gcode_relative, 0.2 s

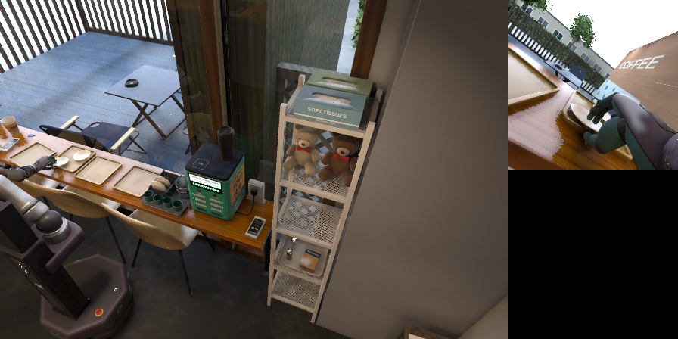R 460 436 35, 57 0 -82, 82 0 57, 22, tips 15 29 124, 23 65 125, 7 66 125, -10 40 66, -22 39 60. Base. Camera -531 -1359 1474, 68 26 -68, 36 -93 0

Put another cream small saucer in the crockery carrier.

G91 G1 X2.8 Y0.0 Z-4.0 A0.0 B0.0 C0.0 S12.6
M100 (thumb) -0.4 4.5 0.0
M100 (index) 0.2 -4.4 0.1
M100 (middle) 0.0 -5.0 0.0
